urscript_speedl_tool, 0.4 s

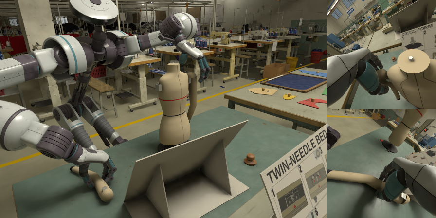R -268 564 684, 0 100 0, 79 0 61, 33, tips 22 29 153, 30 82 154, 6 83 154. L 125 256 1005, 1 100 -1, -90 1 44, 62, tips 22 -17 153, 30 -99 154, 6 -99 154. Base. Camera 593, -1 38 93, 100 3 0

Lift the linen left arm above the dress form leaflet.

speedl(in_tool([0.001, 0.000, -0.006, 0.00, 0.00, 0.00]), a=5) # right
rq_move(217) # right
set_thumb([0.000, 0.000, 0.000]) # right
set_index([0.000, 0.000, 0.000]) # right
set_middle([0.000, 0.000, 0.000]) # right
speedl(in_tool([0.007, -0.001, -0.091, 0.00, 0.00, 0.05]), a=5) # left
rq_move(102) # left
set_thumb([0.000, 0.009, 0.000]) # left
set_index([-0.001, -0.010, 0.000]) # left
set_middle([0.000, -0.010, 0.000]) # left
set_base([0.000, 0.000, 0.000])
